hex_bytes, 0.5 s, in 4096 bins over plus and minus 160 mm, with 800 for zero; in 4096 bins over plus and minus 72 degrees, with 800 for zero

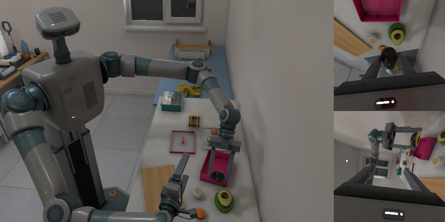R 61 738 704, 34 -1 94, 0 100 1, 110. L 205 834 746, -20 83 -53, 96 7 -26, 61. Base. Camera 989, -1 56 83, 100 2 0

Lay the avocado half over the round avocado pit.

7FB8FF6BD8008008002388D59869FC796AD37B2893800800800
